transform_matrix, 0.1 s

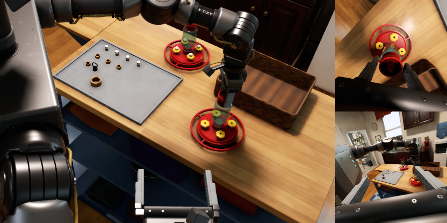R 301 -304 1376, 30 95 -7, 95 -30 -1, 110. L 664 117 1066, 0 0 -100, 24 97 0, 61. Camera 117 -651 1985, 28 61 -74, 94 -33 7
right matrix: 0.032 0.953 0.302 0.301 0.064 -0.304 0.951 -0.304 0.997 -0.011 -0.070 1.376; gripper: 0.110
left matrix: -0.971 0.240 0.004 0.664 0.240 0.971 0.003 0.117 -0.003 0.004 -1.000 1.066; gripper: 0.061

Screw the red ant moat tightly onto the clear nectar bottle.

right matrix: 0.031 0.953 0.303 0.301 0.063 -0.304 0.950 -0.305 0.998 -0.010 -0.070 1.377
left matrix: -0.963 -0.269 0.001 0.665 -0.268 0.963 0.005 0.117 -0.003 0.004 -1.000 1.066
